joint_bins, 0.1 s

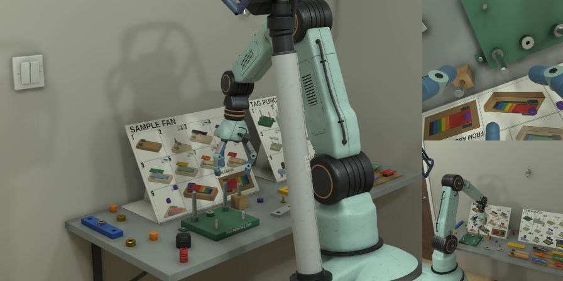R joints 13 4 115 9 48 -56, 388 -70 144, 6 6 -100, 79 61 9, 87, tips 0 -52 147, 45 26 146, -45 26 146. Torso joints 187. Base. Camera -838 1209 685, 69 -68 -25, -70 -71 0

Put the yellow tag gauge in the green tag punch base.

139 133 122 131 132 123 158 128 128 128 128 128 128 128 128 128 128 128 128 128
